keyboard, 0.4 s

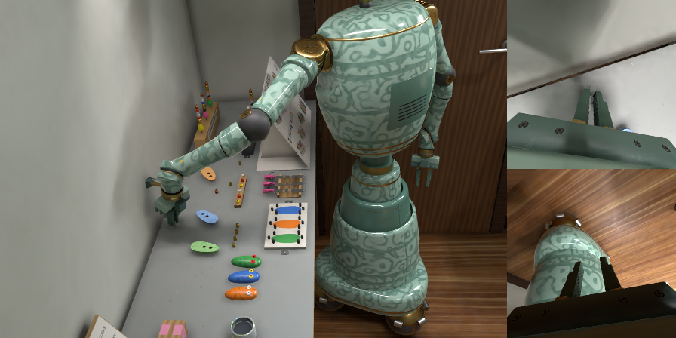R 577 1396 1809, -13 93 -35, 93 -1 -36, 30. L -382 1050 1285, -20 97 15, 60 0 80, 9. Base. Camera 1866, -6 56 82, 99 11 0

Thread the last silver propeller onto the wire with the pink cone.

L> d1 r28 w2 x9
